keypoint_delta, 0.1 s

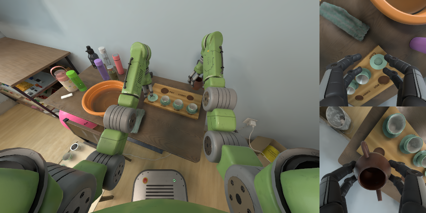R 254 482 560, 0 100 0, -93 0 -36, 72, tips 19 -45 147, 18 44 147, -18 43 147, -18 -44 147. L -87 497 487, 0 100 0, -38 0 92, 52, tips 19 34 146, 18 -34 146, -18 -34 147, -18 34 146. Base. Head 0 53. Camera 1384, 0 80 60, 100 0 0

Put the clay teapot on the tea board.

R497501501484500496513500503t500507500i501487499m501487499r501515499 L445491508492500500509500498t500500500i500499500m500500500r500500500 B500500500
